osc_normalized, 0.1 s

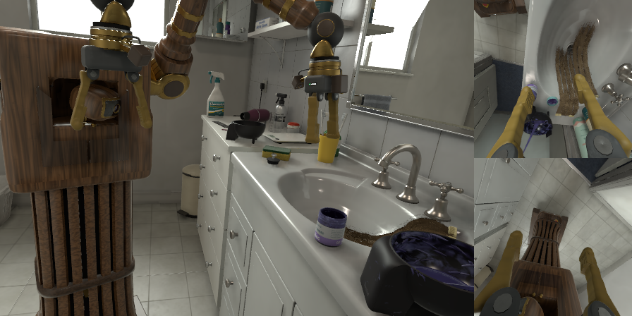R 364 6 181, 0 0 -100, 0 -100 0, 100. L 496 407 172, 14 5 -99, -18 98 3, 71. Camera 922 -125 285, -78 56 -27, 56 82 9

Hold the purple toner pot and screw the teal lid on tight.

[0.000, 0.000, 0.000, 0.000, 0.000, 0.000, -1.00, 0.130, -0.015, -0.041, 0.015, -0.054, 0.066, -0.42]
